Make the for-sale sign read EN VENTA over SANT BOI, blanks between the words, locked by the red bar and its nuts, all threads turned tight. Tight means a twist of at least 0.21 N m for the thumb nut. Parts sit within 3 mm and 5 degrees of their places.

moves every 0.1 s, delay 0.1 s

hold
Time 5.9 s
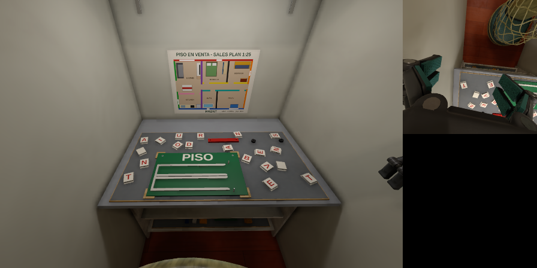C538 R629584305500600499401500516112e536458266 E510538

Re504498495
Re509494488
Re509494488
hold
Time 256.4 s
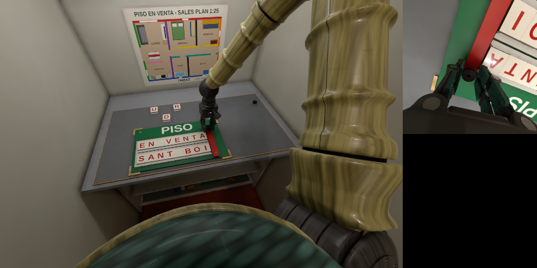C548 R507651397500600500414500449033e567495357 E475548

R498500499500441500500
R499500499499442500500e534524508
R500500500499443500500
R500500500500444500500e527522505
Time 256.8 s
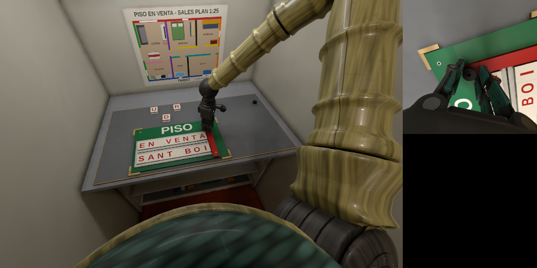C548 R507651397500600500484500401033e582505361 E475548

R499500500500445500500
R499500499500445500500e521520504
R499500499499446500486
R500500500499460500500e515513502
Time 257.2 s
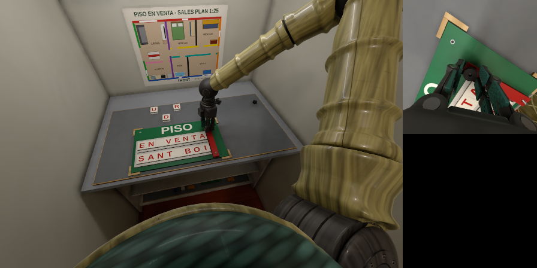C548 R507651397500600500562500421033e591514363 E475548

R500500500500481500500
hold
hold
R499500499500515500493
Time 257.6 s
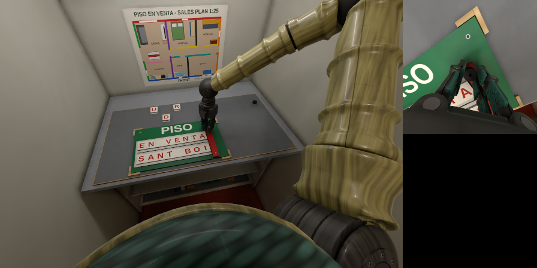C548 R507651397500600500580500441025e593515363 E475548

R500500499500537500504e489489498
R500500499501550500500
R500500499501554500500e481483497
R500500499500555500500
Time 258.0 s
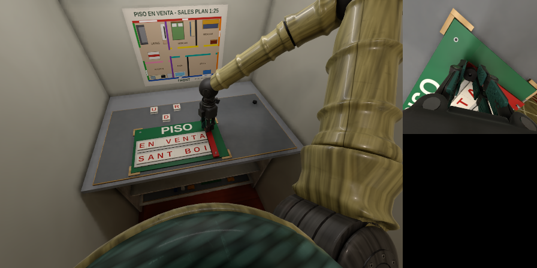C548 R507651397500600500538500407025e587509362 E475548

R500500499500556500500e475481496
R500500499500558499500
R500499498500559499500e467477493
R500499498501560499500
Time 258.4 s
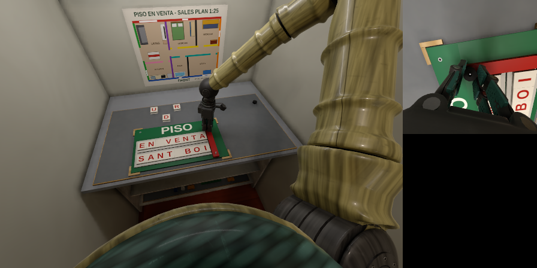C548 R507651397500600500456500410025e575501359 E475548

R500499498501560500500e460476491
R500499498501561500500
R500499498500561499500e456480490
R499499498500560499500
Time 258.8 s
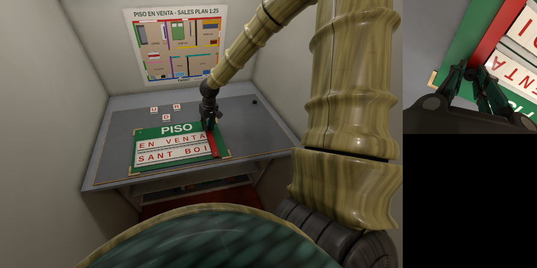C548 R507651397499600500402499478025e558491355 E475548

R499499498500560499500
R499499498500561500500e456487489
R499499498500561500500
R499498498500560500500e460492489
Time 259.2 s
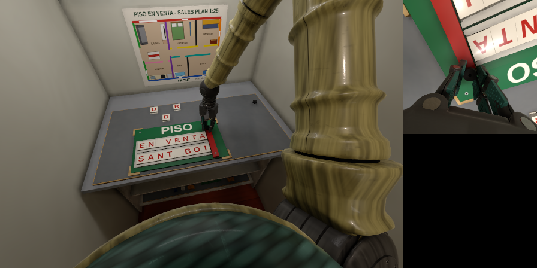C548 R507651397499600500422500562025e540486351 E475548

R498498498500560499500e461494489
R498498499500560499500
R498498499501560500500
R498498499501561500500e465498489
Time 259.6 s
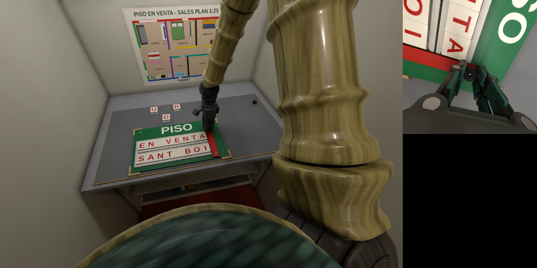C548 R507651397500600500499500600025e524484346 E475548

R498498499501561500500
R498498500501560500500
R498498499500560500500
R498498499500559500500e464504488
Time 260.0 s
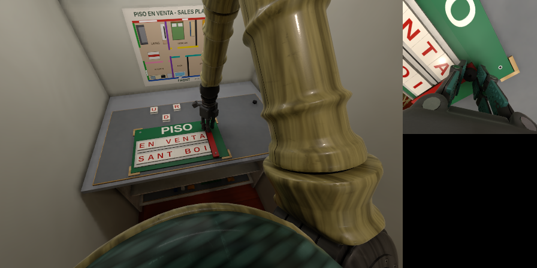C548 R507651397500600500578500563024e509485342 E475548

R498498499500556500504
R498498499501552500500
R498498500501535500500
R498497499500514500500
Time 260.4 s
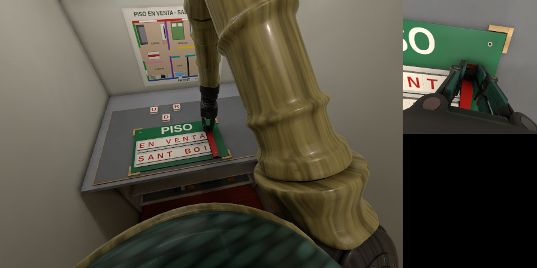C548 R507651397500600500599500489024e496487338 E475548

hold
hold
hold
hold
R499499499500500500500
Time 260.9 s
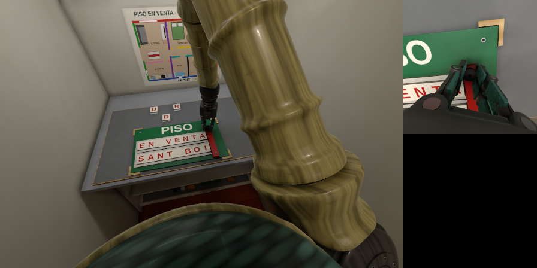C548 R507651396500600500598500483024e495488337 E475548

hold
hold
hold
R500500500500500500500
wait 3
R500500500500500500500
hold
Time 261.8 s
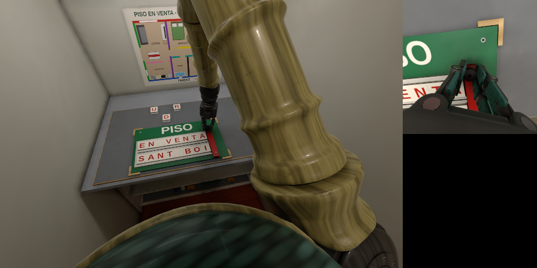C548 R507651397500600500598500482024e495488338 E475548

hold
hold
R500500500500500500510
R500500500500500500509
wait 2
R500499499500499500500
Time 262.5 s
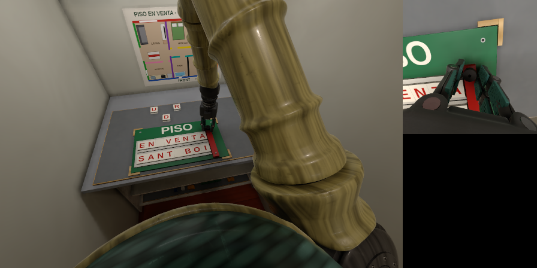C548 R507651397500600500598500482033e495488338 E475548

R499499499500482500500
R499499499500460500500
R499499500500447499500
R500500499499442499500
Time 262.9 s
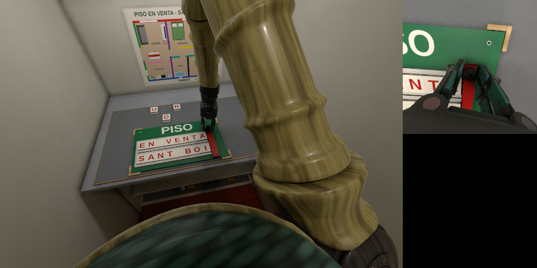C548 R507651397500600500598500520033e503486340 E475548

R499500499499441500500e538495512
R500499500500442500500
R501499500500442500500
R500500500499442500500e536499511
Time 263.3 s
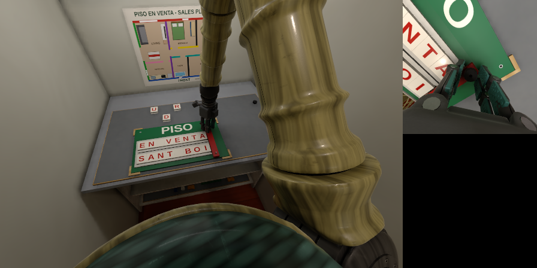C548 R507651396500600500547499588033e517484344 E475548

R499500500499442500500
R501500500500442500500
R501500499500442500500e537503510
R499500499500442500500
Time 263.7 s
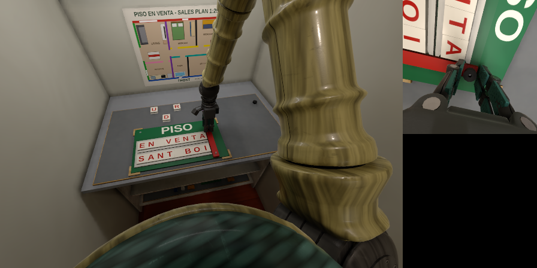C548 R507651396500600500463500593033e533485349 E475548

R500500500499442500500
R501500500499442499500e540509510
R500500500500442500500
R499500500500442500500
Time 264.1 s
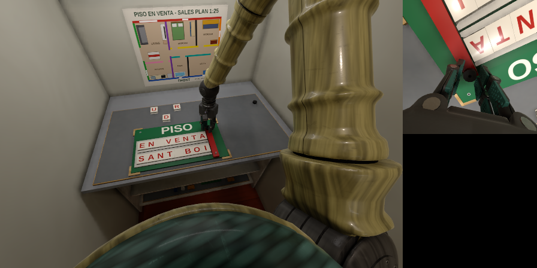C548 R507651396500600500405500531033e550488353 E475548

R499500500499442500500e543516511
R500500500499442500500
R501500500499442500500e544521510
R500500499500442500500e541523509
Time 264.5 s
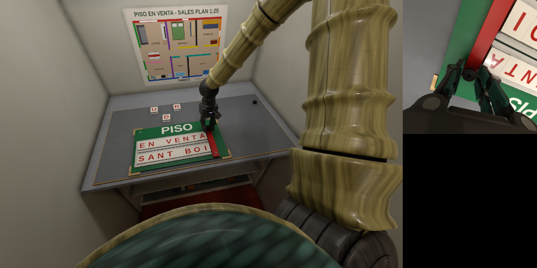C548 R507651397500600500415500447033e568496358 E475548

R499500499500442500500
R499500499500443500500e533523507
R499500500499457500482
R500500500499479500500
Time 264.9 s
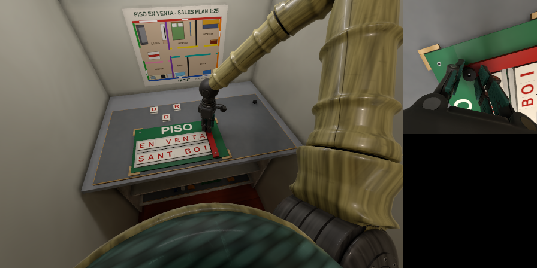C548 R507651396500600500482500402033e582505361 E475548

hold
hold
R499500499500513500500
R499500499501535500500e481486496
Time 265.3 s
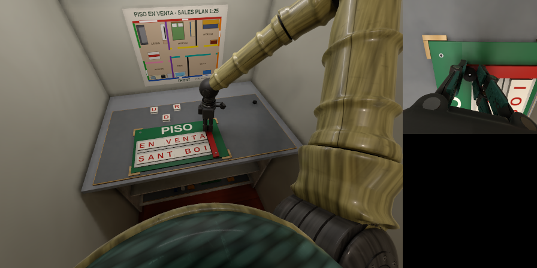C548 R507651397500600500491500400025e581505361 E475548

R499500499501552500500
R499499499501558500500e465477492
R500499499501559500500
R500499499501559499500e458477491
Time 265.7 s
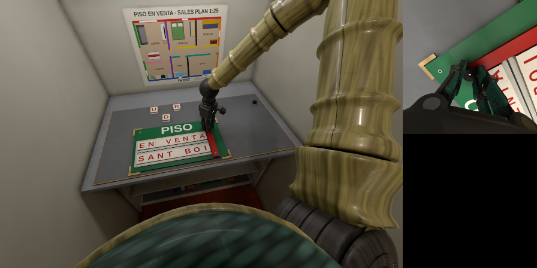C548 R507651397499600500425500434024e568496358 E475548

R500499499500559499500
R500499499500559499500
R500499499501559499500
R500499499501559499500e455486488
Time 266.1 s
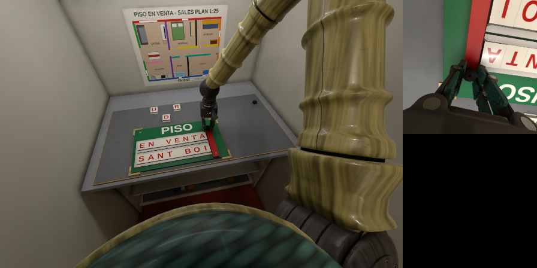C548 R507651397499600500401499515024e550489353 E475548

R500499499500559499500
R500499499500559500500
R500499499500559499500
R499498499501558499500e461495489
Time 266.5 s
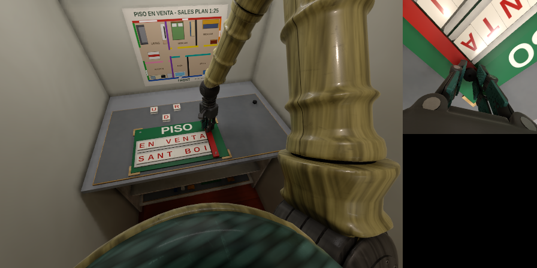C548 R507651397499600500449500586024e533485349 E475548

R499498499501558499500
R499498499500559500500
R499498499500557500500
R499498499500551499500
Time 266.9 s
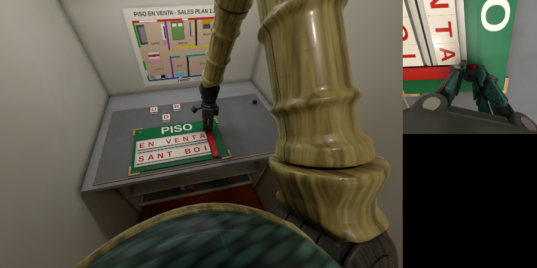C548 R507651397499600500533500594024e519484345 E475548

R499498499500545499500e472501491
R499498499500540500500
R499498499501534500500
R499498499500528500500e474503491
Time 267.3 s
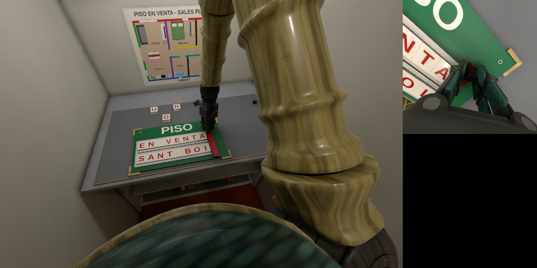C548 R507651397500600500584500555024e509485342 E475548

R499498499500523500500
R498498499500519500500e476504492
R499498499500514500500
hold
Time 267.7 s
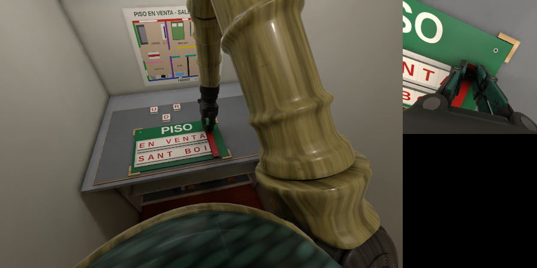C548 R507651396500600500597500525023e499487339 E475548

R499498499500502500500
hold
hold
R498498499500506500500
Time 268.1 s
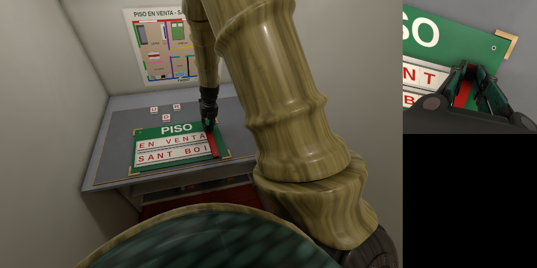C548 R507651397500600500598500521023e499487339 E475548

R498498499500512500500e482504493
R498498499500513500500e477506492
R498498500500510500500
R498498499500506500500
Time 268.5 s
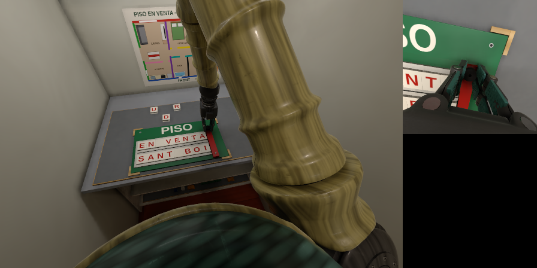C548 R507651397500600500600500506023e492489336 E475548

hold
hold
R499499499500500500500
hold
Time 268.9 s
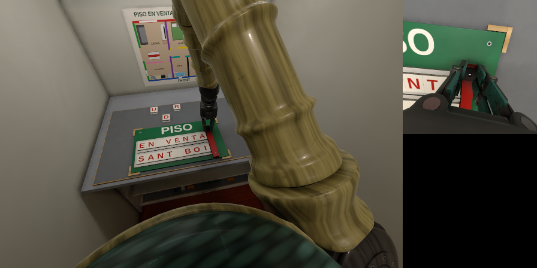C548 R507651397500600500600500503023e491489336 E475548

hold
hold
R499499499500499500517
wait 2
R500500500500500500500
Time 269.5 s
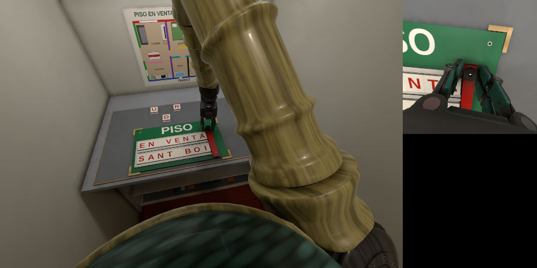C548 R507651397500600501600499503040e491489336 E475548

hold
R500496500
R499491499
R501486501500499500500
R504484503500497500504
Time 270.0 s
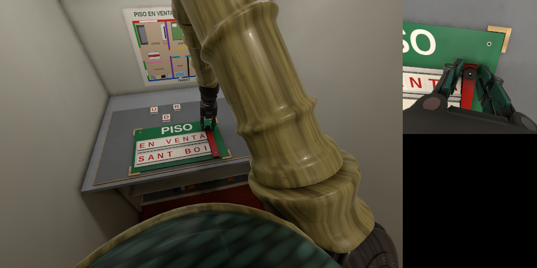C548 R507649397500600501600500503040e491487334 E475548

R513487510499491500500
R523492518499485500500
R534497527500478500500
R542499534500472500500
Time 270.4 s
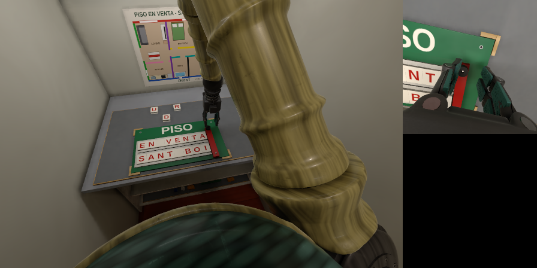C548 R514644402500600500598500520044e501485338 E475548

R547499538500469500500e556504530
R549500539500468500500
R549500539500468500500
R549500539500468500500
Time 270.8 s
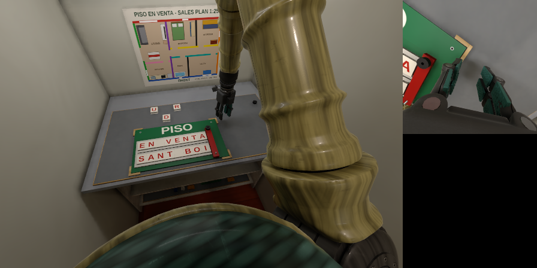C548 R534644419500600500579500562044e524488351 E475548

R548499539501468500500
R548499539501468500500e557514517
R548499539501468500500e557517516
R548500539501468500500e554520514
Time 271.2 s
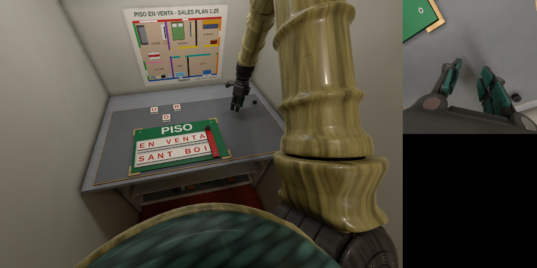C548 R555644436500600500541501591044e549495359 E475548

R548501538501469499500e551524513
R546502537500469499500
R539503532500473500500
R531504525501479500500
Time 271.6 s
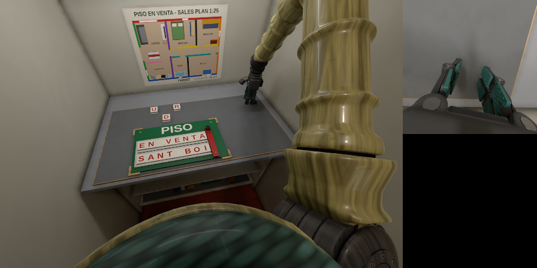C548 R576644453500600499496501600044e570506364 E475548

R518504515501487500500
R508501508501493500500
R502500502
hold
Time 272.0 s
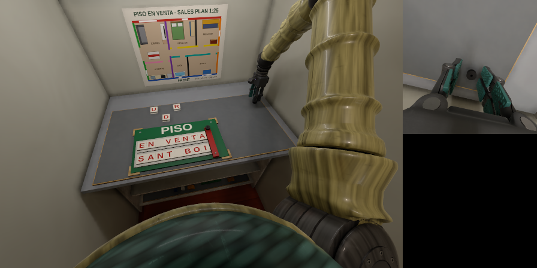C548 R584646459500600500478500598044e575511366 E475548

hold
R501501502
R504503504
R506507505
